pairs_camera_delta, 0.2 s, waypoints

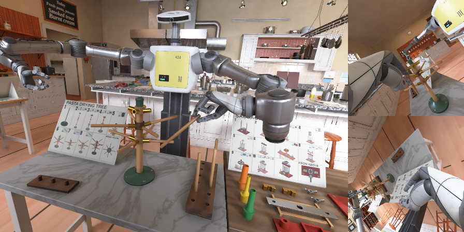R -637 -171 808, 100 9 3, -8 100 -5, 13, tips 15 30 134, 17 71 136, 7 47 80, -11 43 71. L 82 2 557, -66 58 48, 62 78 -8, 0, tips 17 -39 134, 18 -61 135, 7 -49 68, -11 -46 61. Base. Camera 471, 6 -96 -27

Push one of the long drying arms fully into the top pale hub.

R: position x=+0 y=+0 z=+0 grip=-1 thumb thumb_x=+0 thumb_y=+0 thumb_z=+0 index index_x=+0 index_y=-1 index_z=+0 middle middle_x=+0 middle_y=+0 middle_z=+0 ring ring_x=+0 ring_y=+0 ring_z=+0 | L: position x=+3 y=-13 z=+13 rotation rx=+1.4 ry=+0.4 rz=+13.7 thumb thumb_x=+2 thumb_y=-16 thumb_z=-6 index index_x=+2 index_y=+16 index_z=-6 middle middle_x=+0 middle_y=+1 middle_z=+0 ring ring_x=+0 ring_y=+1 ring_z=+0 | base forward=+0 left=+0 turn_left=+0.0
